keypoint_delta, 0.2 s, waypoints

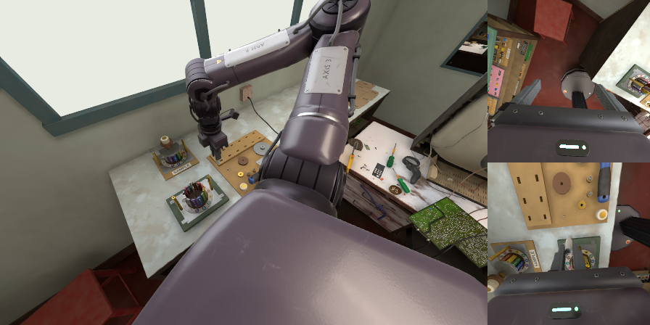R -102 453 409, 0 100 1, 63 1 -78, 14. L -475 276 -42, 0 100 0, 45 0 89, 110. Base. Head -63 50. Camera 612, 0 77 64, 100 0 0

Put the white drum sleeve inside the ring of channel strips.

R467473457504500494496500503 L499500500500500499500501499 B500500500 E500500
